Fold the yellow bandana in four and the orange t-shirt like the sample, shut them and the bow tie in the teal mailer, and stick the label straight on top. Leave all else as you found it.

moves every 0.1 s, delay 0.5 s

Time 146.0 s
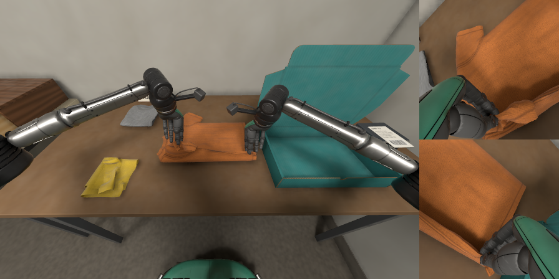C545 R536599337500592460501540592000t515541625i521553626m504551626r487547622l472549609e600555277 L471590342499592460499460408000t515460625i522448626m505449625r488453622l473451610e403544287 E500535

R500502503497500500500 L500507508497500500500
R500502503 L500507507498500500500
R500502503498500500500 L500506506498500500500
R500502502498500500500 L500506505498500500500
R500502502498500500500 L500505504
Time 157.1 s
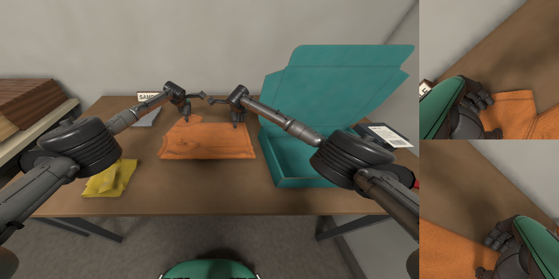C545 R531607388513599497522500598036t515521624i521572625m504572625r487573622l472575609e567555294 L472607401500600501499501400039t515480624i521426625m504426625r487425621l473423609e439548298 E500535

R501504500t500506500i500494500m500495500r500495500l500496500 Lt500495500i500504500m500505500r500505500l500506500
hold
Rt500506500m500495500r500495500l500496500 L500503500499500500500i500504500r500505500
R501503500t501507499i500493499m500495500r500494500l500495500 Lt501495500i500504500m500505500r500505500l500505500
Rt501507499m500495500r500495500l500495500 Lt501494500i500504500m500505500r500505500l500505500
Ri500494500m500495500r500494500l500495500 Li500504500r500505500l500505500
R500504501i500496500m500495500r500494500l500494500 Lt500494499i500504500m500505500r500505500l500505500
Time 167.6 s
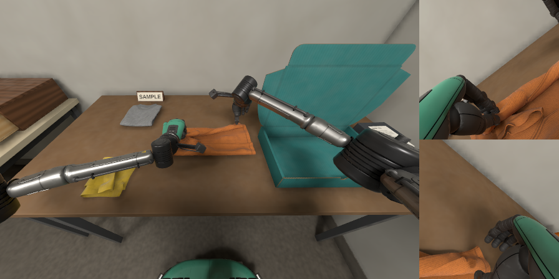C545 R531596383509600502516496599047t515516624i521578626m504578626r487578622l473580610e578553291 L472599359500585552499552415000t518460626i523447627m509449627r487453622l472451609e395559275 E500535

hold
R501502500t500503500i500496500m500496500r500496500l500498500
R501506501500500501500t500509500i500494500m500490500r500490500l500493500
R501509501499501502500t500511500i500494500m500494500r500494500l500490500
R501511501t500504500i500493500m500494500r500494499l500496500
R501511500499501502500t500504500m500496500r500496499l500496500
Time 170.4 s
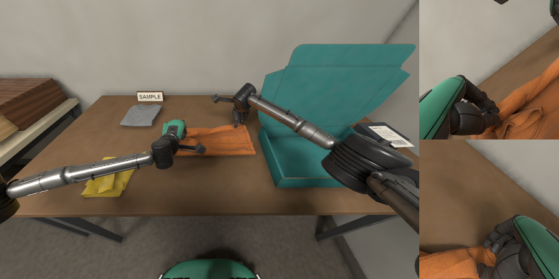C545 R531606385505600496518503598025t515527624i521567626m504567625r487567621l472570610e574555292 L472600359500585553499553415000t518460626i523447627m509449627r487453622l472451609e394559275 E500535

hold
Ri500500499
hold
Rt500499500
hold
hold
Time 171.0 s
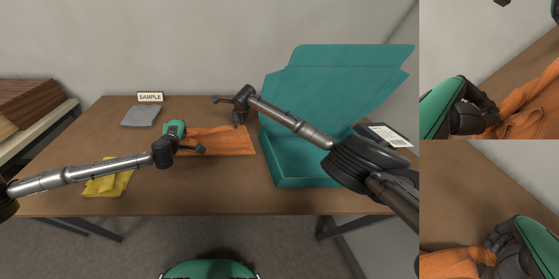C545 R531607385505600496518503598025t515527624i521566625m504567625r487567621l472570610e573556292 L472600359500585553499553415000t518460626i523447627m509449627r487453622l472451609e394559275 E500535

hold
R501503500498500500500t500503499r500496500l500495500
R501503500497501501500t501507499i500498500m500499500
R501503500496501501500t501510498i500496500m500498500
Rt501509498i500496499
Rm500498500r500498500l500498500
R500502499499500500500t499500500i500499500r500497500
R500502499t499497502i500501501
Rt499495502l500499500
R500503499l500498500
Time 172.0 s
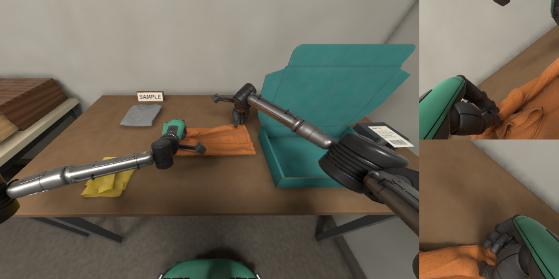C545 R531607385504600492519507598018t516532623i521565625m504566625r487563621l472565610e572555293 L472600359500585553499553415000t518460626i523447627m509449627r487453622l472451609e394559275 E500535

Rr500499500
hold
Rm500500501
Rt500499501
hold
Rt500499500r500499500l500499500
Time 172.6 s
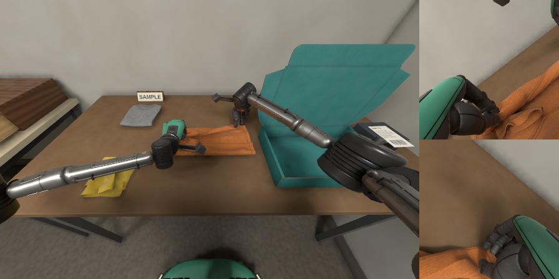C545 R531607385504600491519508598015t515533624i521562624m504564624r487560621l472562610e571555293 L472600359500585553499553415000t518460626i523447627m509449627r487453622l472451609e394559275 E500535

Rm500500501
Rt500501500i500500501r500498500
R500503499500500500500t500505499i500498500m500498500
R500503499501500500500t501509497i500496499m500498499
Rt501509497i500496499m500497499l500499500
hold
Rt500503500
hold
R500503499r500499500l501499500
Rt500501500i500499500m500499500
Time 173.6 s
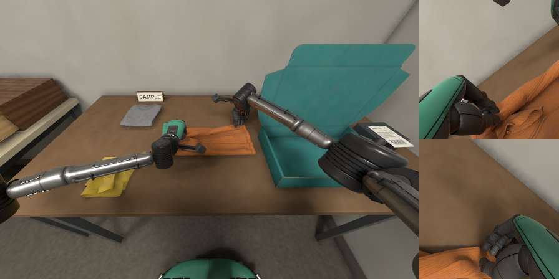C545 R531607385504600493519507598007t516538622i521559624m504561624r487558621l472560610e572555293 L472600359500585553499553415000t518460626i523447627m509449627r487453622l472451609e394559275 E500535

Rr500498500l500498500
Ri500499500
Rt500501500
R500503499
Rm500499501
Rt500501500i500499501
Ri500499500l500499500
R500504499t500502499r500499500
R500504499i500498500m500499500r500498500l500498500
hold
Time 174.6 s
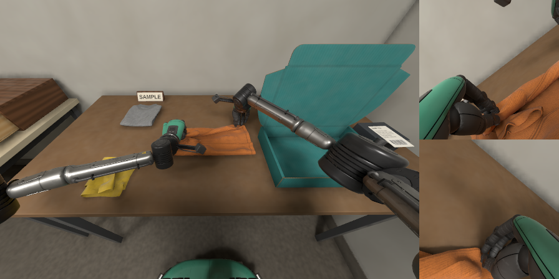C545 R531607385504600493519506598000t516543622i521556624m504557624r487555621l472557610e572556293 L472600359500585553499553415000t518460626i523447627m509449627r487453622l472451609e394559275 E500535

Ri500499500
hold
Rt500503500
R500503499i500499500
hold
Rm500499500r500499500l501499500
Rt500504498i500498499
Rt501512495i500493498m500497499
Rt503520490i499489496m500495498
hold
Rt503518491i499489495r500499501l500499500
Rm501497499
Ri500488495r500499500
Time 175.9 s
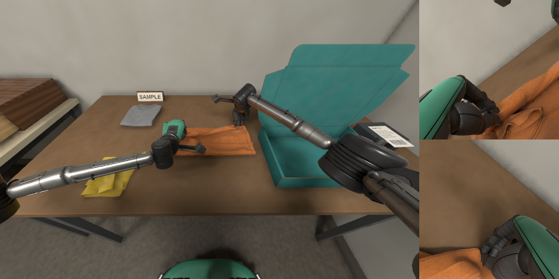C545 R531607385504600493519506598000t516544622i521555624m504555624r487553621l473555610e572556293 L472600359500585553499553415000t518460626i523447627m509449627r487453622l472451609e394559275 E500535

hold
hold
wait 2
R499499499500500500500
R499498499
R499496499501500499500m500496498
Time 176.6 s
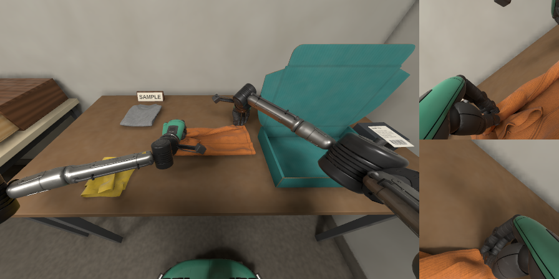C545 R531607385504600493519506598000t515548621i522554624m505553623r487551621l473553610e572556293 L472600359500585553499553415000t518460626i523447627m509449627r487453622l472451609e394559275 E500535

R499493499502500499500
R499491499503499500500
R500491499503500500500
R501492499503500499500
R500493498503500499500t500492504i499501501m500502502r500498500l500497500
Rt500495504i499498501m500499502r500499500
R500498499501500500500m500498502l500500499
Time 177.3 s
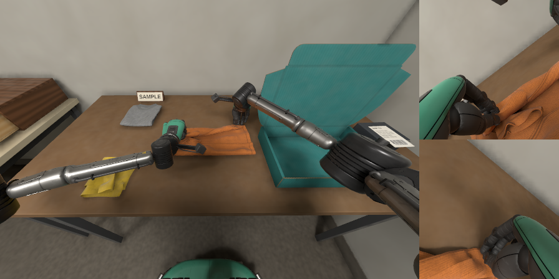C545 R531605384505600495519504598000t515548621i522554624m504553623r487551621l473553610e573556292 L472600359500585553499553415000t518460626i523447627m509449627r487453622l472451609e394559275 E500535

Ri499495500
Rt501509497i499494498m500498499l500502500
Rt501511496i499494497m500497498
R500499500t501505498i500499499m500502499r500505501l499504501 L500498501499500500500
R500498499t501487501i500513501m500512501r499516502l498512502 L500495504
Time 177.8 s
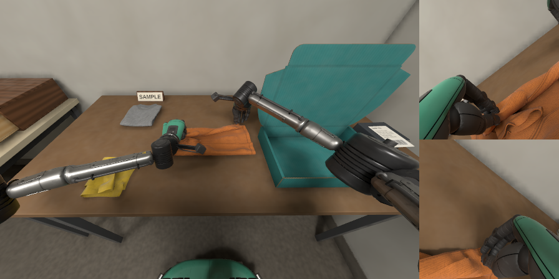C545 R531602384505600499518500598000t515543624i522555626m504553625r487550621l473551610e575555291 L472600359500585553499553415000t518460626i523447627m509449627r487453622l472451609e394559275 E500535

R500497499t501474501i500520501m500523501r500526501l499525501 L500493507498500500500
R501496500t500470501i500523500m500525500r500526499 L500492508497500500500
R500496500i500517499r501516498l501513499 L500491509496500500500
R500496500m500509499l502508498 L500491510496500500500
R500496499m500503500 L500491511495500500500
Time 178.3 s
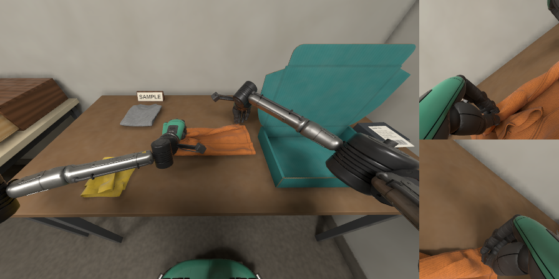C545 R531602384506600499518500598000t514545624i521554626m504553625r487553622l472555610e576555291 L472599359500585552499552415000t518460626i523447627m509449627r487453622l472451609e394559275 E500535

R500495500l501504499 L499491513495500500500
R500495500 L500491514495500500500
R500494500 L500491515495500500500
R500494500 L500491516494500500500
R500494501 L500491518493500500500
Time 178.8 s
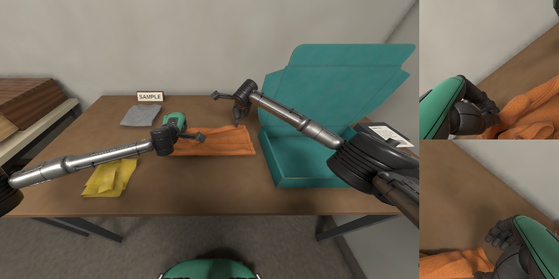C545 R531601384506600499518500598050t515514625i521580625m504580625r488581621l472580610e576555291 L472595364500588547499547412000t518460626i523447627m509449627r487453622l472451609e396557277 E500535

R500495501 L500492519493500500500e510489512
R500495501 L500493520493500500500e511489512
R500496501 L499495520493500500500e512491511
R500497501 L500497520493500499500e514494511
R500498501 L500500520494500500500e515495511
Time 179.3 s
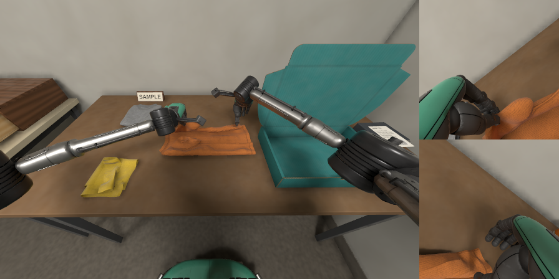C545 R531598384506600499518500598052t515513625i521580625m504580625r488581621l473582609e576554292 L472591371500593538499538407000t518460626i523447627m509449627r487453622l472451609e399554282 E500535

R500498501 L500502520494500500500
R500497501 L500504520494500500500
R500498501 L500505520494500500500
R500498501 L500507519494500500500
R500499502 L500508518494500500500
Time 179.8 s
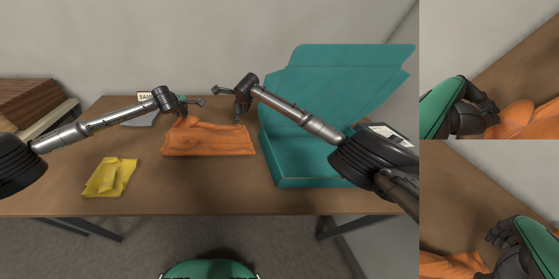C545 R531596385506600499518500598052t515513625i521580625m504580625r488581621l473582609e576553292 L472589381501597526499526403000t518460626i523447627m509449627r487453622l472451609e405549288 E500535

R501499502 L500509517494500500500
L500508515495500500500
R500499501 L500508513496500500500
L500509512496500500500
R499500501 L500510511497500500500
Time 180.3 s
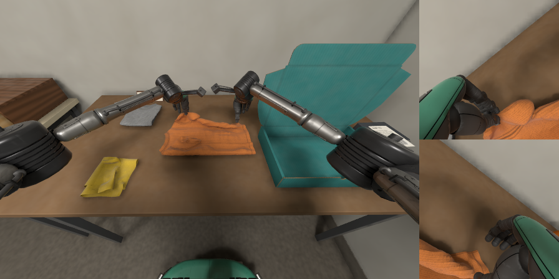C545 R531595386506600499518500598052t515513625i521580625m504580625r488581621l473582609e575552292 L472592391500599515499515401000t518460626i523447627m509449627r487453622l472451609e415548293 E500535

L499510510497500500500
R500500501 L499510509497500500500
R500500501 L500509508497500500500
L500508506
R500501500 L500507505499499501500
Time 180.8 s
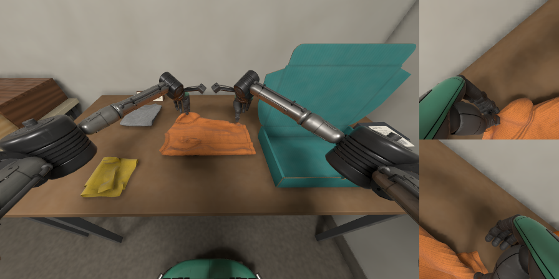C545 R531595386506600499518500598052t515513625i521580625m504580625r488581621l473582609e575552293 L472597398500600506498506400000t518460626i523447627m509449627r487453622l472451609e426547297 E500535

R500500500 L499505503499500501500
R500500500 L500502501499500500500
hold
hold
hold
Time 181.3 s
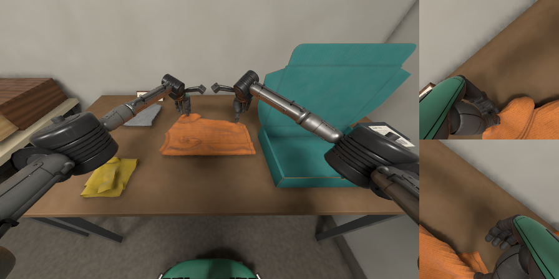C545 R531595387506600499518500598052t515513625i521580625m504580625r488581621l473582609e574552293 L472602402501600501498501400000t518460626i523447627m509449627r487453622l472451609e437547298 E500535

R500500498499500501500t500504500i500497500m500497500r500497500l500497500
R501501495497500501500t501505500i500498500m500499500r500496500
R502503493496500501500t501514498i500493499m500496499l500497500
R502504493496500502500t500502500i500499500m500499500
R501505493495500502500t500498500i500499500m500498500
R501507494495500502500
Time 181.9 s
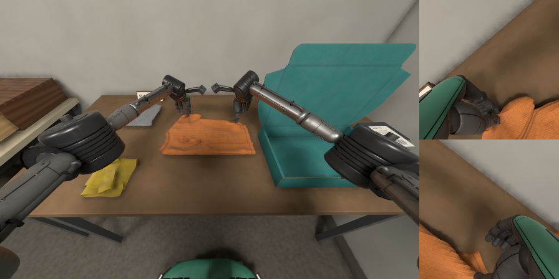C545 R531595387506600499518500598052t515513625i521580625m504580625r488581621l473582609e574552293 L472603402500600500499500400000t518460626i523447626m509449627r487453622l472451609e441546299 E500535

R501509496494500502500
R501510497495500502500
R500510498496500501500
R500511499
R500510500
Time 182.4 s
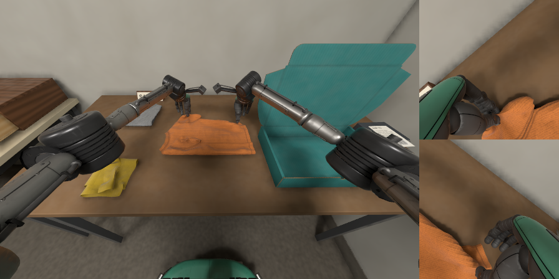C545 R532597384503600493518506598041t515520624i521576625m504577625r488577621l473579609e575553292 L472603402500600500499500400000t518460626i523447626m509449627r487453622l472451609e441546299 E500535

R501508500
R500504500
hold
hold
hold
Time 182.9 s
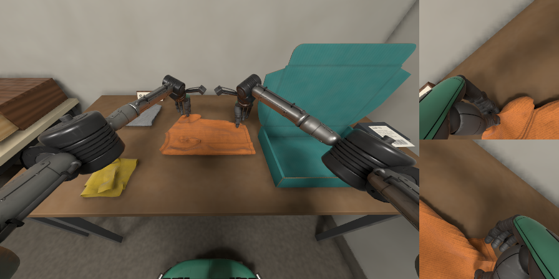C545 R532602382500599485518514597044t515517625i521576625m504576625r488577621l473579609e573554293 L472603402500600500499500400000t518460626i523447626m509449627r487453622l472451609e441546299 E500535

R500500499
R500501499
hold
R500502500
R500502500
R500502499
R500501499
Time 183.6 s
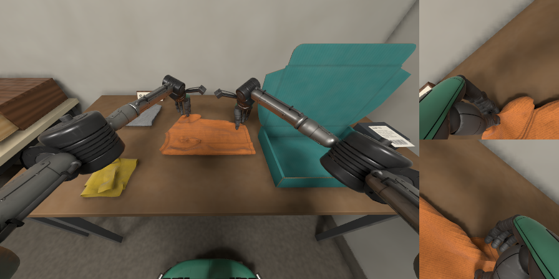C545 R532604382500599486518514597044t515517625i521576625m504576625r488577621l473579609e573555292 L472603402500600500499500400000t518460626i523447626m509449627r487453622l472451609e441546299 E500535

R500502499
hold
R500502500
hold
R500502499
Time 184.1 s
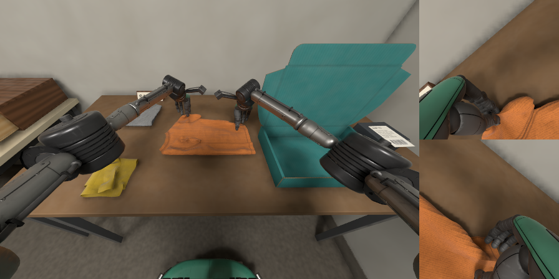C545 R532606382500599486518514597044t515517625i521576625m504576625r488577621l473579609e573555292 L472603402500600500499500400000t518460626i523447626m509449627r487453622l472451609e441546299 E500535

hold
hold
L500500500
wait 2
R501502500499501500500i500500501
R501502501499503500500
R501502502499505500500m499500501
R502502502499507500500
R503502503499508500500
R503502504499509500500i500503500m500501500
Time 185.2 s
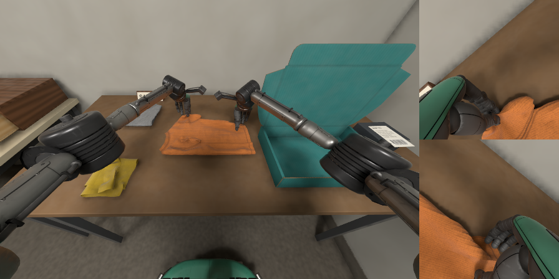C545 R532606382501599486518513597044t515517625i521576625m504576625r488577621l473579609e573556292 L472603402500600500499500400000t518460626i523447627m509449627r487453622l472451609e441546299 E500535

R503502504499510499500m500502500
R503501504499510499500i500504500
R503501504500511500500
R503502505500511500500i500504500m500502500
R503502504499512500500
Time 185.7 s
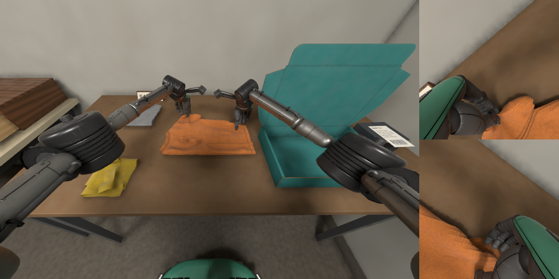C545 R532606383499599486526514595042t515517625i521574626m503575626r488577621l473579609e571555293 L472603402500600500499500400000t518460626i523447626m509449627r487453622l472451609e441546299 E500535

R504502504499512499500
R504501504500512500500
R504501504500511500500m501501501
R505502504499511500500
R504502503499510500500
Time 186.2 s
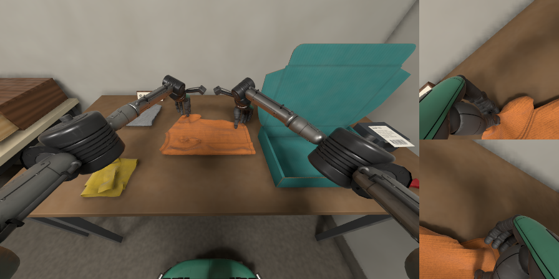C545 R533606385497599486543514589043t515517625i521575625m504576625r488577621l473579609e566554295 L472603402500600500499500400000t518460626i523447626m509449627r487453622l472451609e441546299 E500535

R504502502500509500500i500503501
R503502502500508500500
R504502502499508500500
R503502502499507500500m499502500
R503502501
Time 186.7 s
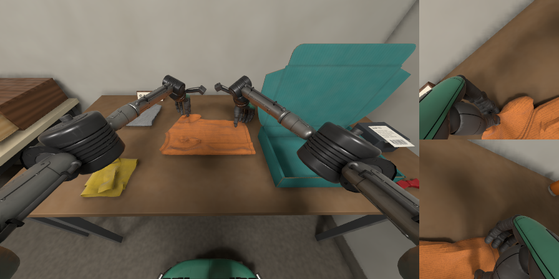C545 R535606387494599486559514579044t515517625i521576625m504576625r488577621l473579609e559552296 L472603402500600500499500400000t518460626i523447626m509449627r487453622l472451609e441546299 E500535

R502502500500502500500
R502502500i500503500m500501500
hold
hold
hold
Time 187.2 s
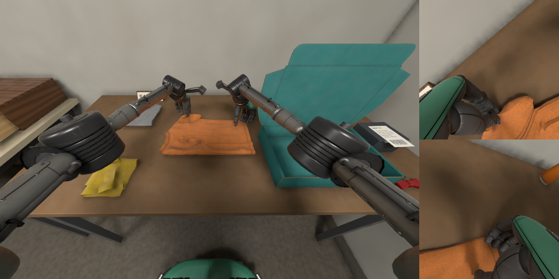C545 R536606389492599487570514570044t515517625i521576626m504577626r488577621l473579609e553549297 L472603402500600500499500400000t518460626i523447626m509449627r487453622l472451609e441546299 E500535

Rm500500501
R501503499502500497500m500500501
R500504499505500495500m500499500
R500504498507500494500m500501500
R500504498506500494500m500501500
R500503499504501496500m500501500
Ri500502500
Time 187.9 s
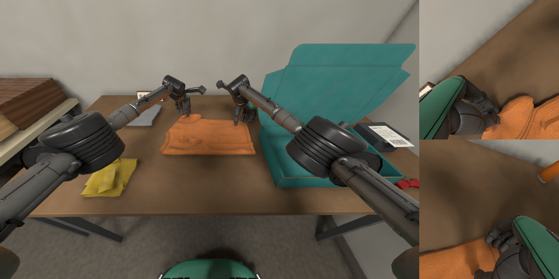C545 R536606389492599488571514569044t515517625i521576625m504577625r488577621l473579609e553549297 L472603402500600500499500400000t518460626i523447627m509449627r487453622l472451609e441546299 E500535

R500502500500500500500
Ri500501500
R501503500m500501500
hold
hold
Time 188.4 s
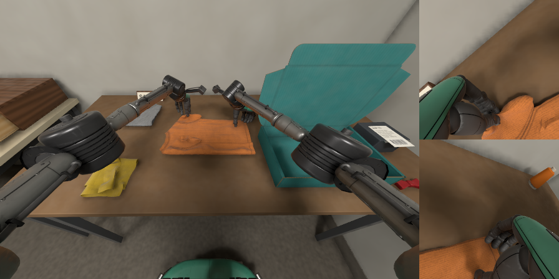C545 R536607389502600497572501570044t515517625i521577625m504576625r488577621l473579609e557553296 L472603402500600500499500400000t518460626i523447626m509449627r487453622l472451609e441546299 E500535

Ri501500500
hold
Rm500501501
hold
Ri499500500
Rt500503499i500498500m500498500r500498500l500497500
Rt500505500i500495500m500495500r500495500l500495500
Rl500495500
Rt500504500i500495500m500495500r500496500l500495500
Rt500505500i500495500m500495500r500496500l500495500
Rr500496500l500495500
Rt500505500i500496500m500496500r500496500l500495500
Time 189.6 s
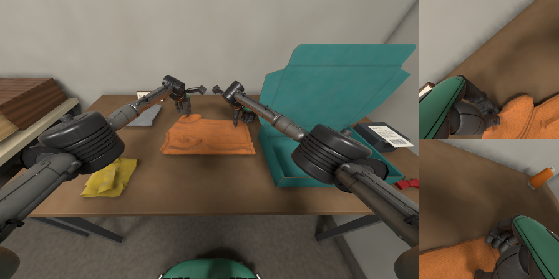C545 R536607389502600497572500570043t515518624i521577625m504575625r488576621l473577609e557553296 L472603402500600500499500400000t518460626i523447627m509449627r487453622l472451609e441546299 E500535

Rt500505500i500496500m500496500r500496500l500495500
Rt500506500i500496500m500496500r500496500l500495500
Rt500506500i500496500m500496500r500496500l500495500
Rt500506499i500496500m500496500r500496500l500495500
Rt500507499i500496500m500496500r500496500l500495500
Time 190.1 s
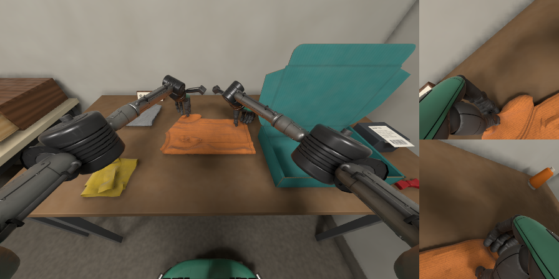C545 R536607389502600497572501570031t515522625i521570625m504568625r488569621l472569609e557553296 L472603402500600500499500400000t518460626i523447627m509449627r487453622l472451609e441546299 E500535

Ri500496500m500496500r500496500l500495500
Rt500505500i500496500m500496500r500496500l500495500
Rt500504500i500496500m500496500r500496500l500495500
Rt500505500i500495500m500496500r500496500l500495500
Rt500506500i500495500m500496500r500496500l500495500
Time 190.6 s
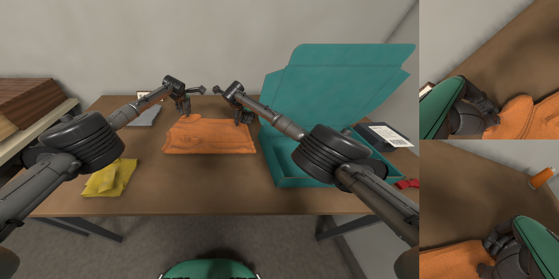C545 R536607389502600497572501570020t515528625i521564625m504562625r488563621l472562609e557553296 L472603402500600500499500400000t518460626i523447627m509449627r487453622l472451609e441546299 E500535

Rt500506500i500495500m500496500r500496500l500495500
Rt500506499i500495500m500496500r500496500l501496500
Rt500507499i500495500m500495500r500496500
Rt500507499i500495499m500495500r500496500
Ri500494499m500495500r500495500l500499500
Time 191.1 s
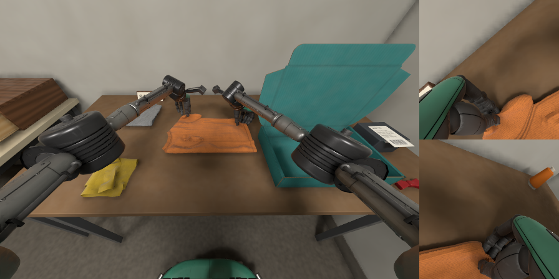C545 R536607389502600497572501570009t515533625i521558625m504556625r488557621l472554609e557553296 L472603402500600500499500400000t518460626i523447627m509449627r487453622l472451609e441546299 E500535

Rt500504499i500497500m500499500
Rt500509497i499495498m500498499r500497500
Rt501514495i499492497m500497498
Rt501515495
hold
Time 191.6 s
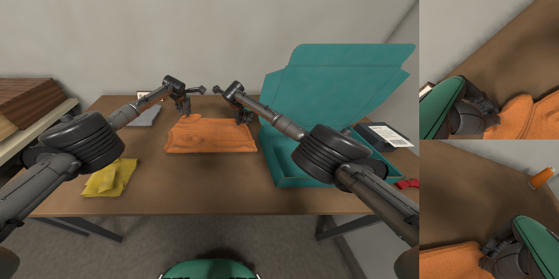C545 R536607389501600497572501570000t515537625i521552626m504550626r488551621l473549609e557553296 L472603402500600500499500400000t518460626i523447627m509449627r487453622l472451609e441546299 E500535

R500502499
R499503498
R499503498
R499503497
R499503497
R498503498
R498503498
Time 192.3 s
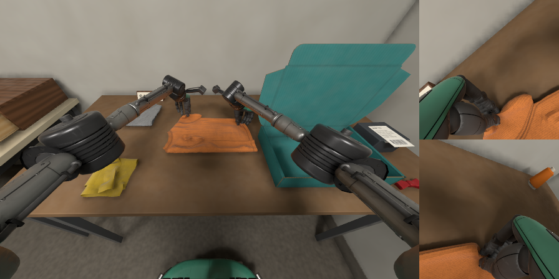C545 R536607389501600497572501570000t515537625i521550625m504548625r488547622l472549609e557553296 L472603402500600500499500400000t518460626i523447627m509449627r487453622l472451609e441546299 E500535

R498503498
R498503497
hold
R498503498
R498503498
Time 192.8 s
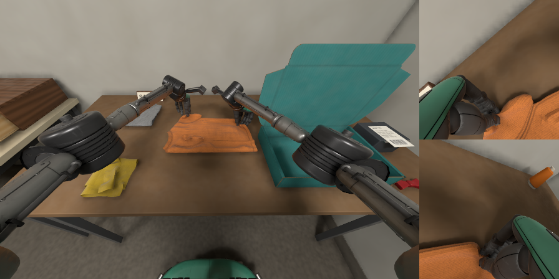C545 R536607388502600497572501570000t515537625i521550626m504549625r488547622l472549609e558553296 L472603402500600500499500400000t518460626i523447627m509449627r487453622l472451609e441546299 E500535

R497503497
hold
R498503498
R498503498
R498503498
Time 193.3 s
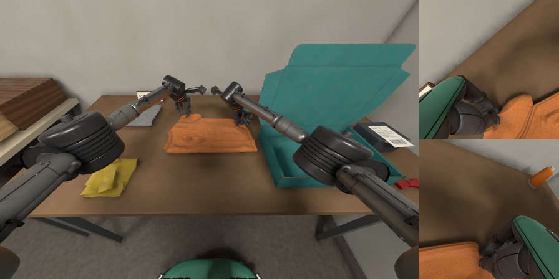C545 R535607387502600497572501570000t515537625i521550626m504549625r488547622l472549609e558554296 L472603402500600500499500400000t518460626i523447627m509449627r487453622l472451609e441546299 E500535

hold
hold
hold
hold
hold
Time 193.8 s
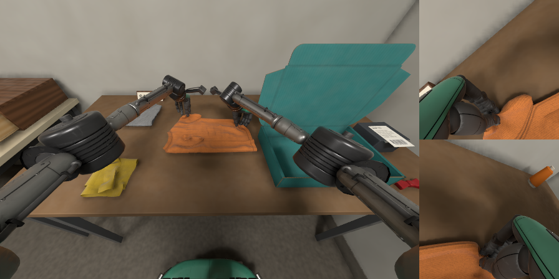C545 R534607386501600497572501570000t515537625i521550626m504549625r488547622l472549609e558554295 L472603402500600500499500400000t518460626i523447627m509449627r487453622l472451609e441546299 E500535

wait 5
Rt502522492i498489496m501495498
Rt504532486i498484493m501493496
Rt504534484i498482492m501492496
hold
Ri499481491
Rt504533484m501491495
hold
Rt504533484
hold
L500499500
R501501500501500500500 L501497500501500500500
R501499501502500500500 L501494500502500500500
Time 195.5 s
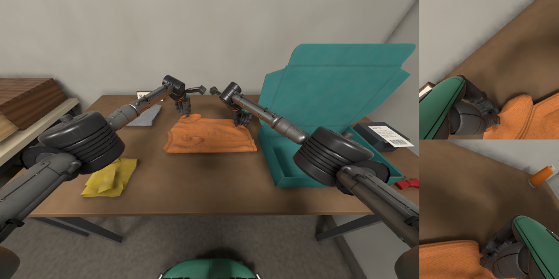C545 R533607386501600497572501570000t515540625i521552626m504549625r488547622l472549609e558554296 L472603402500600500499500400000t518460626i523447627m509449627r487453622l472451609e441546299 E500535

R502496501504500500500 L501491499503500500500
R502494501505500501500 L501489497503500500500
R502492500505500501500 L501488496503500501500
R502491500505500501500 L501488495504500500500
R502492499505500500500 L501488494505500500500e481497497
R501493499506500500500 L501489492505500500500e479497496
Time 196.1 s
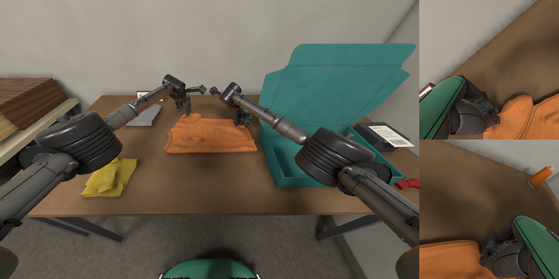C545 R534607386502600498572500570000t515540625i522552626m506550626r488547622l472549609e559555295 L472601402500600501499501400000t518460626i523447627m509449627r487453622l472451609e439546299 E500535

R501493498506500500500 L501488491505500500500
R501495497506500500500 L501490489505500500500
R501495497505500500500 L501491489505500500500
R501496497505500500500 L502492488505500500500
R501495498505500500500 L501493487505500500500
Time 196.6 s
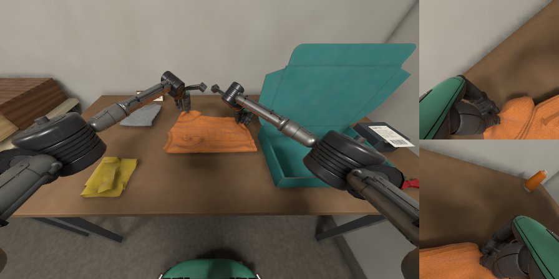C545 R535603386501600507572495570000t515540625i522552626m506550626r488547622l472549609e565556294 L472596400500600508499508400000t518460626i523447627m509449627r487453622l472451609e430546298 E500535

R500496497504500500500 L501494488504500500500
R501498497503500500500 L500495489503500500500
R501499498502500500500 L501496492502501500500
hold
hold
